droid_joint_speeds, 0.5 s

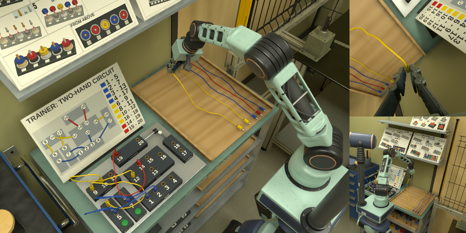R joints -28 36 -41 94 47 38 -5, 670 -1 237, 44 5 -90, 44 86 27, 13. Torso joints 386. Base. Camera -25 697 1208, 42 -44 -80, -71 -71 1

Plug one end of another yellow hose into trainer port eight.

[-0.48, -0.25, -0.29, 0.05, -0.21, 0.49, 0.81, 1.00, 0.000, 0.000, 0.000, 0.000]
